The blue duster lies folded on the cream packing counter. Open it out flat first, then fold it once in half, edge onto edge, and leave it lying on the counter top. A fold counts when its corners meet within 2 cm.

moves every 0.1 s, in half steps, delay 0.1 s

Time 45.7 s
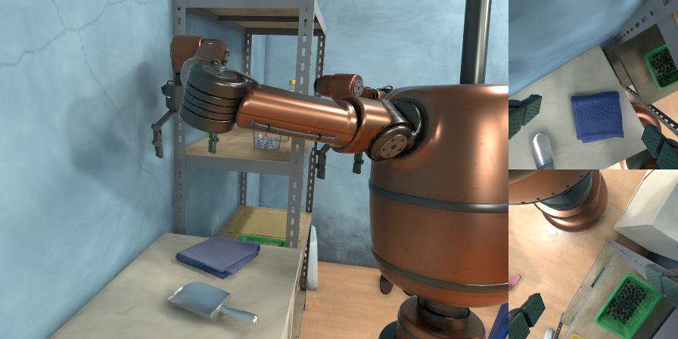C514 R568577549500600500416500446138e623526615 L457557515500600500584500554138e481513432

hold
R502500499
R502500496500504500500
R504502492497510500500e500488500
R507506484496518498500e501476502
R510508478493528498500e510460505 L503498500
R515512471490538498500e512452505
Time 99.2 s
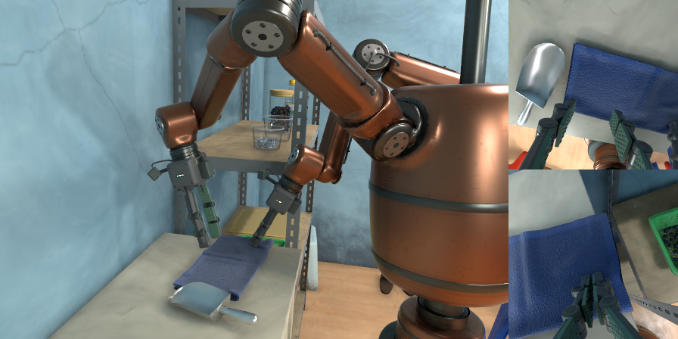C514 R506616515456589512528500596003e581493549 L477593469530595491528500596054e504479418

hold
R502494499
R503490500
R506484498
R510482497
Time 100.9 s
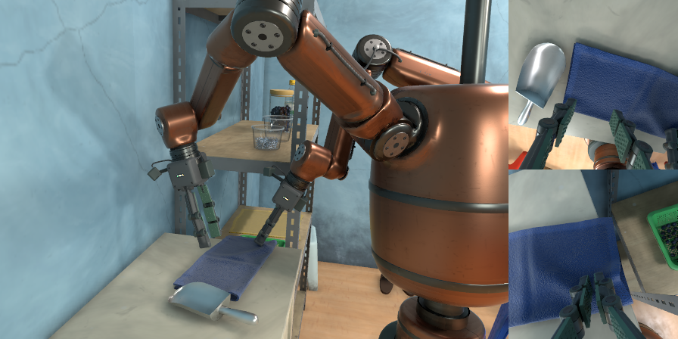C514 R510614513456589512528500596015e582490549 L477593469530595491528500596054e504479418

hold
R503498500500500500512
R502482499
R500464500500500500519
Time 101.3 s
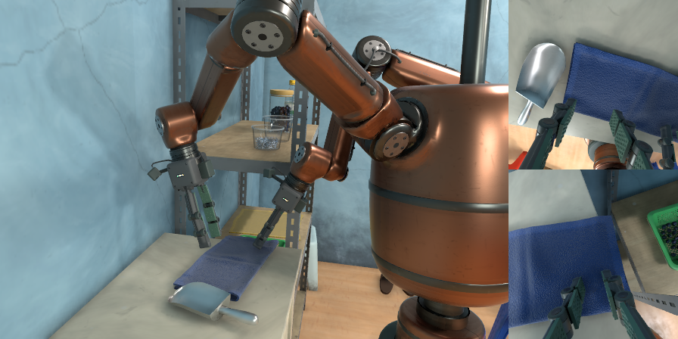C514 R510614513456589512528500596036e582490549 L477593469530595491528500596054e504479418

R497438500
R496416501500500500515
R493398504
R491392502
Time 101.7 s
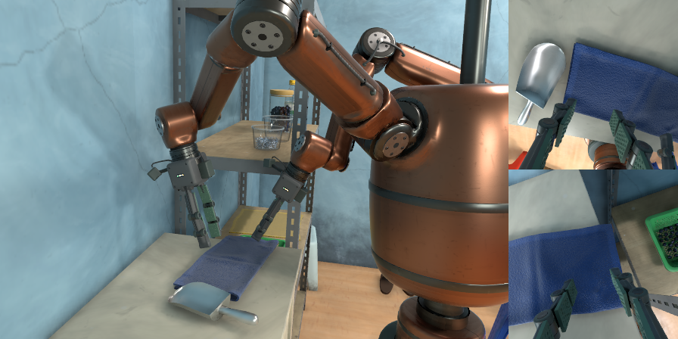C514 R509603513456589512528500596054e585482549 L477593469530595491528500596054e504479418

R493406504e533434493
R494428502e526450494
R497456500
hold
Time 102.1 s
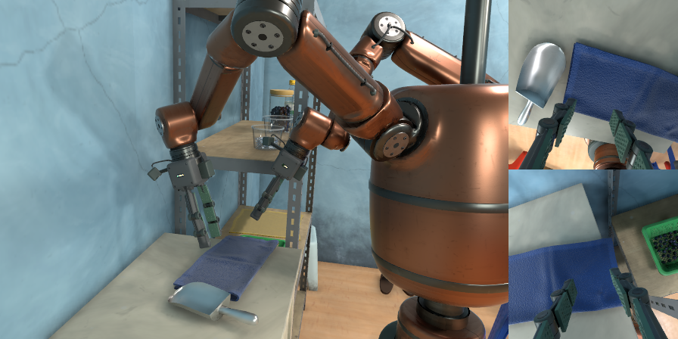C514 R508591513456589512528500596054e590474549 L477593469530595491528500596054e504479418

R500490500
hold
hold
hold
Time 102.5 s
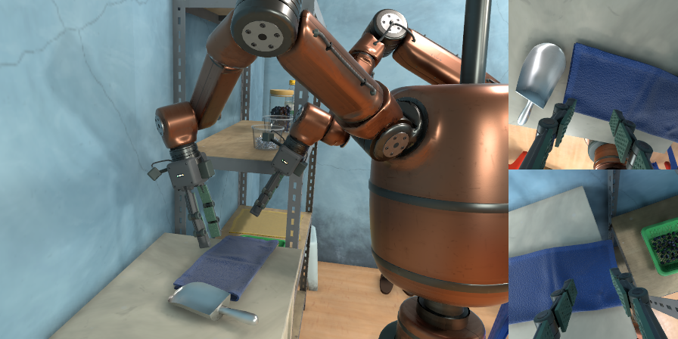C514 R508590513456589512528500596054e590473549 L477593469530595491528500596054e504479418

R497516497 L512512498499500496500
R495536494500502500500 L523530496498502491500
R493566488500504497500 L541554489494502484500
R489588483 L552574487493504477500
R487600482500506497500 L560582484491504474500
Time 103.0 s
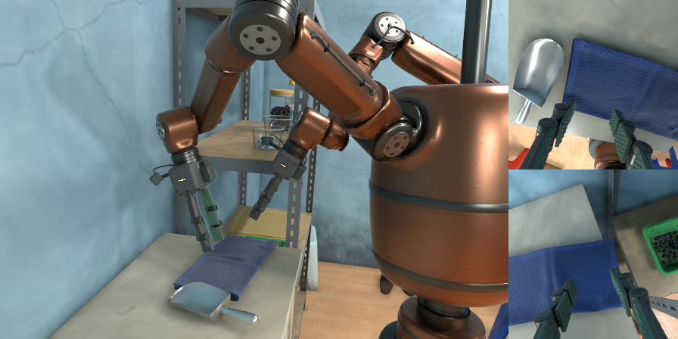C514 R507595512457589513529500596054e587479547 L480598468534593490529500596054e500483419

R489602481e460580471 L558584485491504474500
R493588485e468568475 L543574490493504480500
R495572491500502500500e478552480 L528562492
R499550496 L515548496
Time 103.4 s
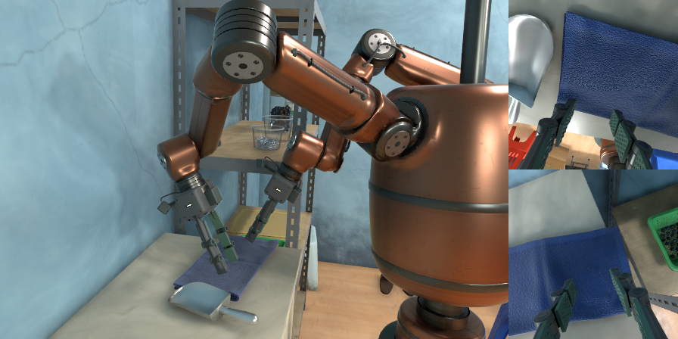C514 R505610509458590514531499595054e581490543 L488610466546587485531500595054e493493421

R502536499 L507534499
R502520499
hold
L501502502500500500500
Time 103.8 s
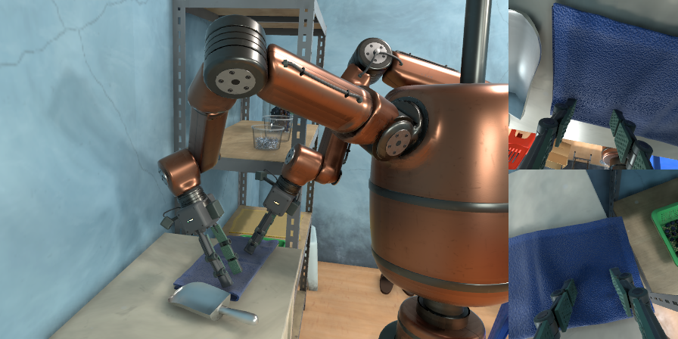C514 R505616509459590514531499595054e580493542 L489615466547587484531500595054e491496421

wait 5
R501502502
L500502500
R503500500 L503502500
R506500500 L507500499
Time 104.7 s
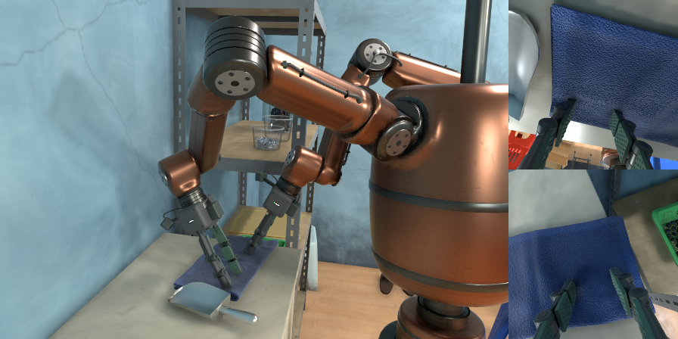C514 R505616509458590514531499595054e580493542 L489616466548587484531500595054e491497421

R508500501500498500500 L512500498500498500500
R513500500 L517500496
R514500498500496500500 L520500496500496500500
R514500498 L520500496
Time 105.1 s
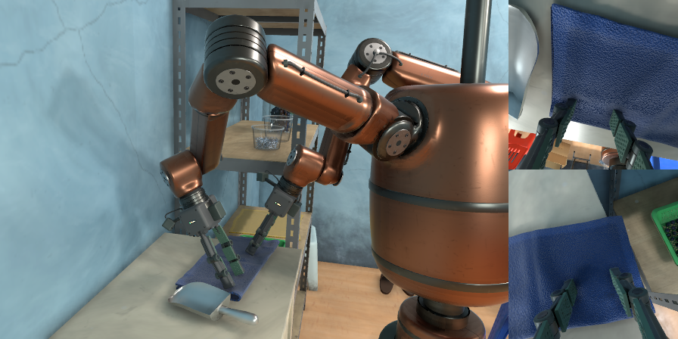C514 R506616509458590514531500595054e580493543 L491616466548587485531500595054e492496421

R512502498 L516500497
R509502498
hold
hold
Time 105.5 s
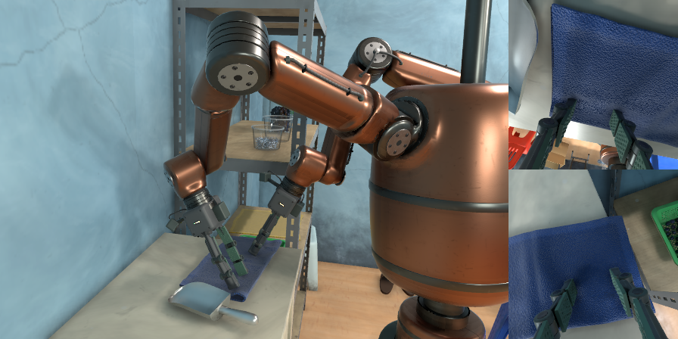C514 R508616509458590514530500595054e580492543 L493616465548587485530500595054e492494421

hold
R503500500 L504500499
R507500499499498498500 L509500498500498500500
R514500498499496498500 L517500496500496500500
R522502495499494498500 L528500492500494500500
R529502491500494500500 L537500488500494500500
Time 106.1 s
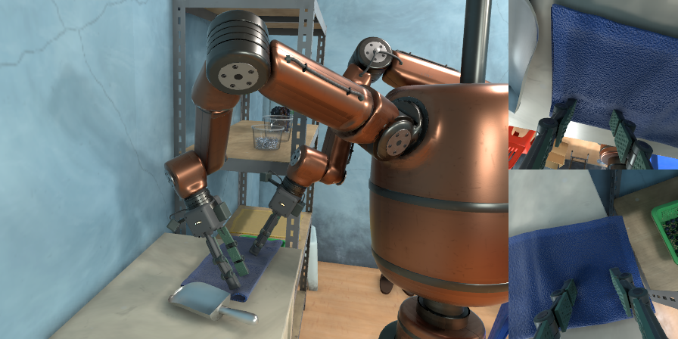C514 R509616509458590513529500596054e581492544 L494616465548587486529500596054e493493421

R532500489500494500500 L541500484500494500500
R532500486500494500500 L544500481500494500500
R531500484500494500500 L543500480500494500500
R530500483500492500500 L540498479500494500500
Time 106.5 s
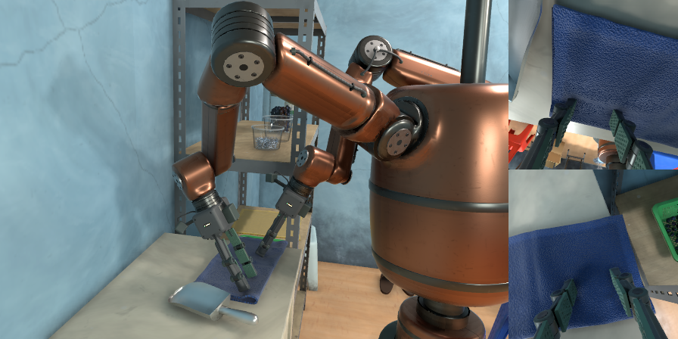C514 R513616507458590511526500597054e581490545 L500616463548587487526500597054e495489420

R527500482 L536498480500494500500
R524500482500494500500 L531500481500494500500
R518500485 L527500482
R514500486499496498500 L520500486500496500500
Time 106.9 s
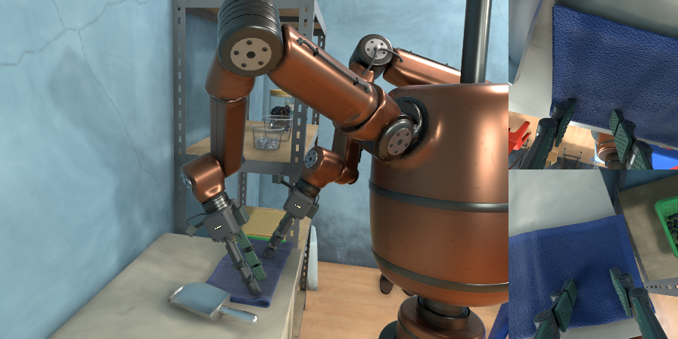C514 R517616504457590510522500597054e582490546 L505616460548587489522500597054e497486420

L512500490
L506500495
hold
hold
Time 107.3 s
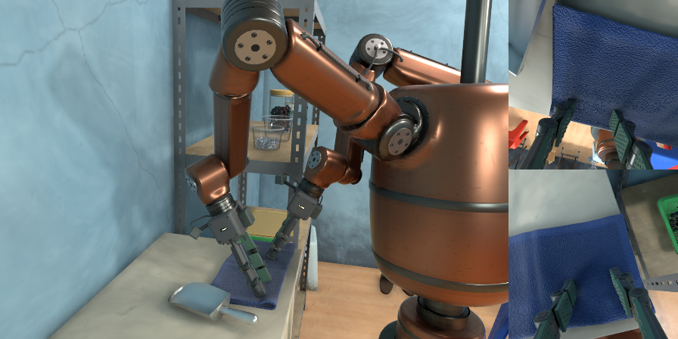C514 R518616503458590509521500598054e582490546 L507616458549587490521500598054e498484420

R502492499 L503492500
R500482500 L501482502
R501464502 L500462503
R498444504 L497444503
R495424507500502503500 L492424506499502498500
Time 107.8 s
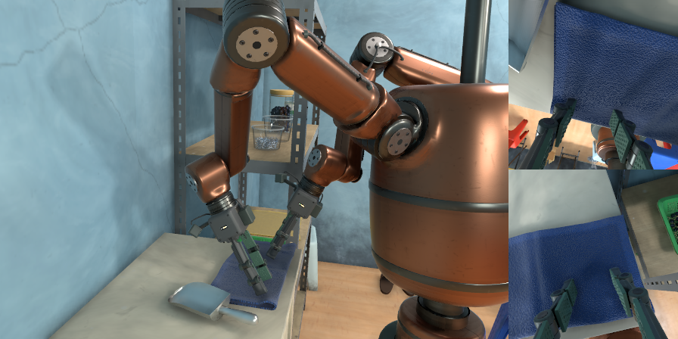C514 R518613503458590509521500598054e583486546 L507613458549587490521500598054e501481420

R492408509 L489410509499502498500
R488400510500504503500 L483400514499504498500
R486398514500504500500 L480400514
R489414512500504500500 L483414514
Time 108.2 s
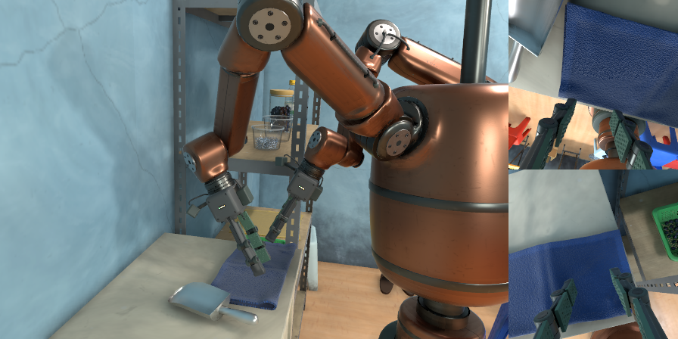C514 R517600504457590509522501598054e588476547 L505600460548587489522500597054e507474419

R491434511 L486434512499502498500
R495460507 L492460506
R497480503500502500500
hold
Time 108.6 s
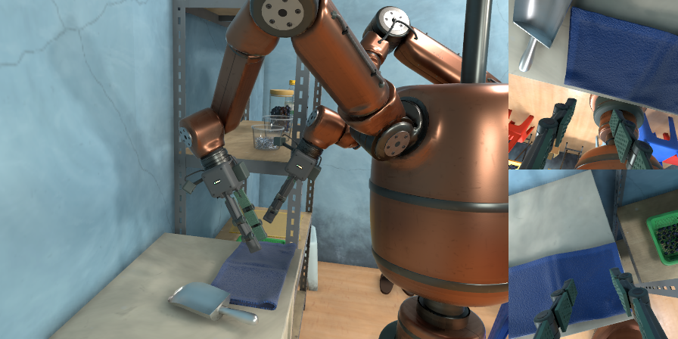C514 R516590506457590510523501597054e591471547 L503590461549587488523501597054e511471418

hold
hold
hold
hold
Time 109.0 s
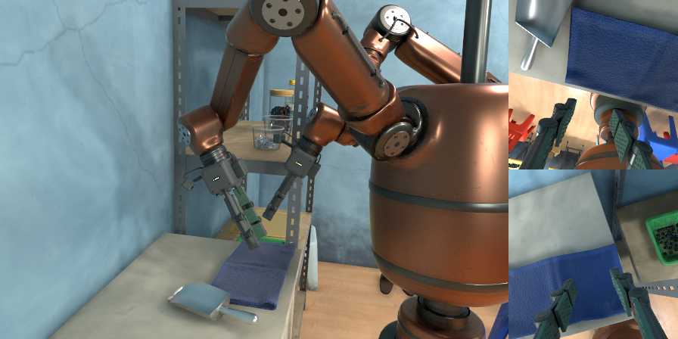C514 R515589506457590510524501597054e591471547 L503589461549586488524501597054e511471418

hold
hold
hold
hold
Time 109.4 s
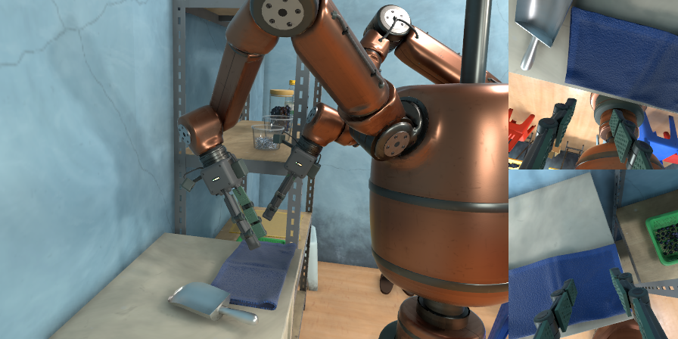C514 R515589506457590510524501597054e591471547 L503589461549586488524501597054e511471418

hold
hold
hold
hold
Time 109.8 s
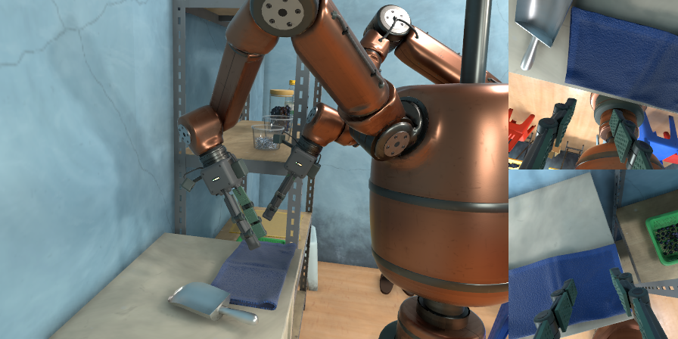C514 R515589506457590510524501597054e591471547 L503589461549586488524501597054e511471418

done
